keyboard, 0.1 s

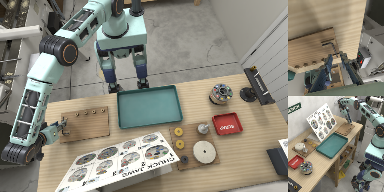R -435 754 188, -10 84 53, -99 -2 -16, 30. Base. Camera 809, -2 91 41, 100 2 0

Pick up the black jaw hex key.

> f4 w1 x13
